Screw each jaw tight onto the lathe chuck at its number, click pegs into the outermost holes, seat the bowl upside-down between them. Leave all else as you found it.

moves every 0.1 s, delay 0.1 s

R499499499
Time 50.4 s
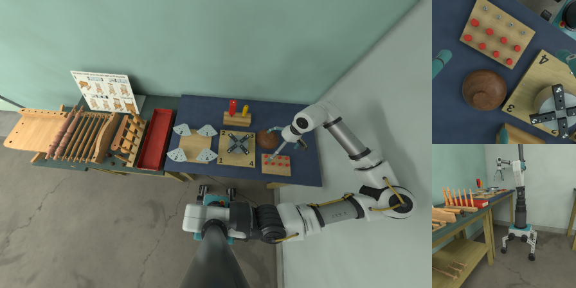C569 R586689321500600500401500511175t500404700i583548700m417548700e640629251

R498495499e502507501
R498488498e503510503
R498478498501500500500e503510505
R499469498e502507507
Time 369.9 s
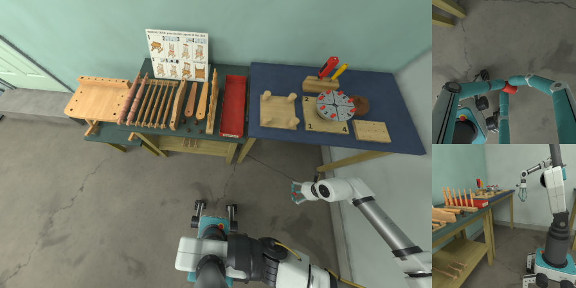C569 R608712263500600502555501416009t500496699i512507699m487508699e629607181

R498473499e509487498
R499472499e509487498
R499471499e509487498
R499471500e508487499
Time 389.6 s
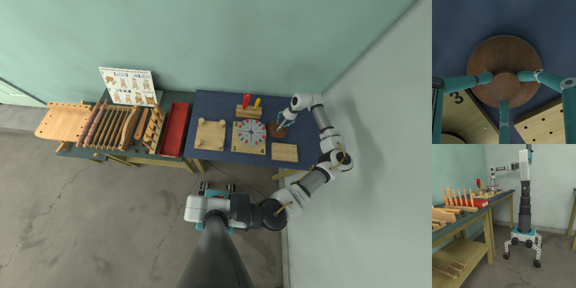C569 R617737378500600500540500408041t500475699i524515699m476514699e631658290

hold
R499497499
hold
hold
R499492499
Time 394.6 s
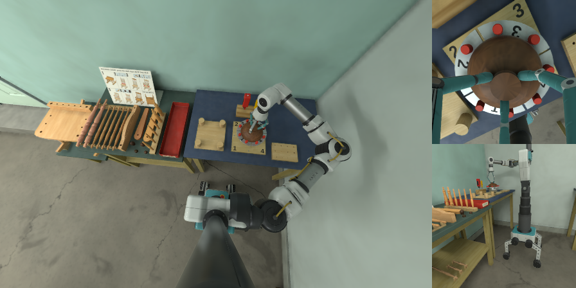C569 R562713362500600499540499408046t500473699i526516700m474516699e624648299

R499488499t500490501i507503500m493503500
R499482499t500485501i511505500m488506500
R499471499t500485500i511506500m488506500
R498461499t500491500
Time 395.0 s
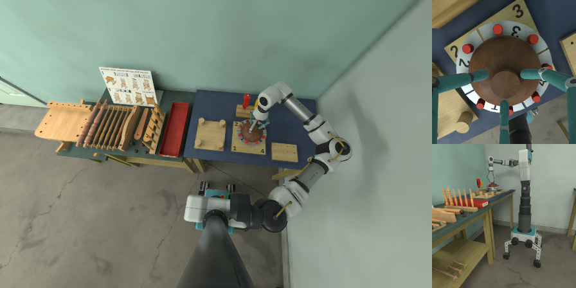C569 R562711362500600499540499408063t500463699i533519700m468519699e624647299

R498452499
R498449499
R498452499i501500500
R499459499e496481500
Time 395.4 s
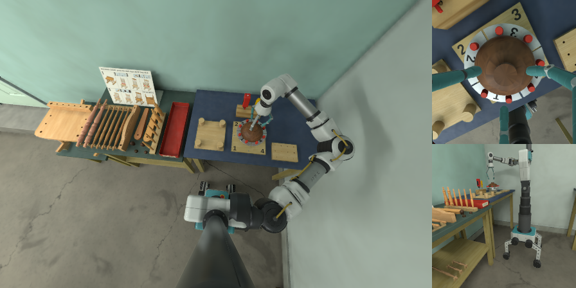C569 R562698362500600499540500408080t500454699i540523700m460523699e623642300

R499470499
R499481499
hold
hold
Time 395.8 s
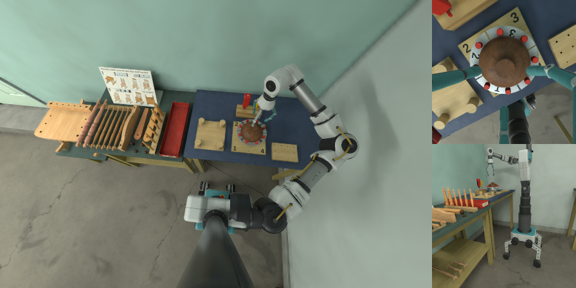C569 R562687362500600499540499408080t500454699i540523700m460523699e621636300

R499497499
hold
hold
hold
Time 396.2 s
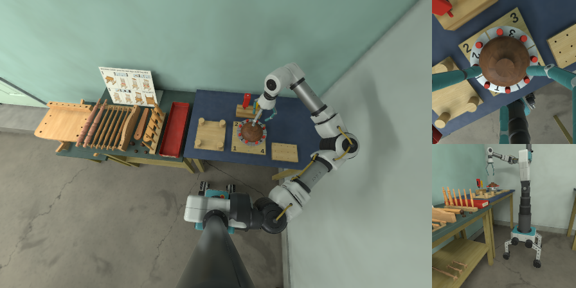C569 R562686362500600499540499408080t500454699i540523700m460523699e621636300

R498499499
hold
hold
hold
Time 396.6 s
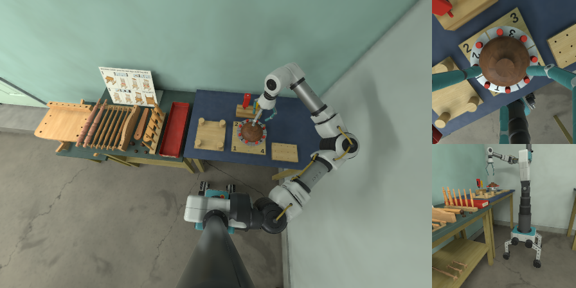C569 R562686362500600499540499408080t500454699i540523700m460523699e621636300

hold
hold
hold
hold
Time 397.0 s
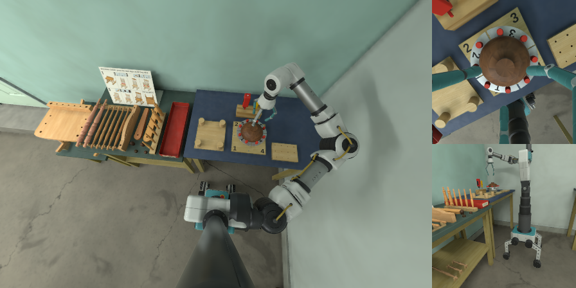C569 R562686362500600499540499408080t500454699i540523700m460523699e621636300

done
